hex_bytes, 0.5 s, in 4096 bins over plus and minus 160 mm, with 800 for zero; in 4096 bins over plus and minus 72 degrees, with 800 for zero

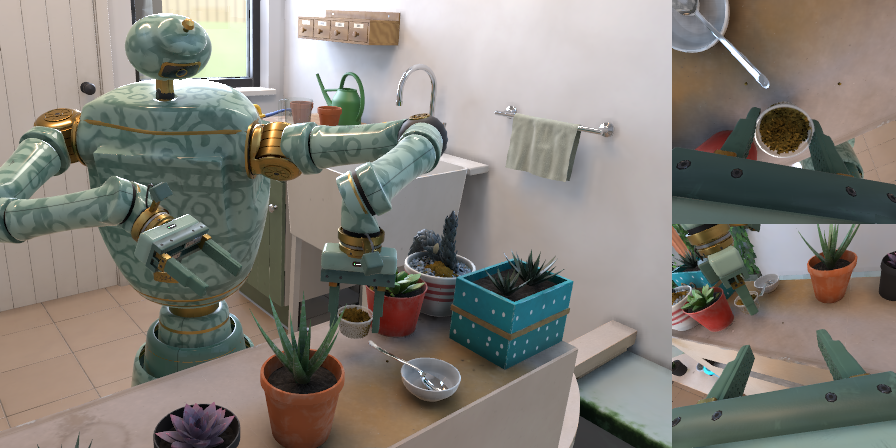R -168 392 839, 81 41 -42, -46 1 -89, 74. L 49 452 820, -1 100 -3, -100 -1 8, 54. Camera 476, 1 33 94, 100 -4 0

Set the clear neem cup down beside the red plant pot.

8007FF80180080080053D7C97889928057FF84686E
